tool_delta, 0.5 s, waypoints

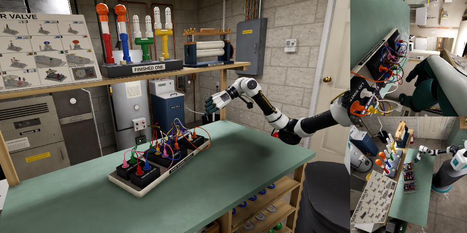R 146 321 952, -65 65 39, -56 -6 -83, 16, tips 15 25 124, 15 69 126, 6 43 74, -10 40 66, -21 39 60. Base. Camera 547, -2 32 95, 100 6 0

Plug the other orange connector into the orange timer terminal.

done
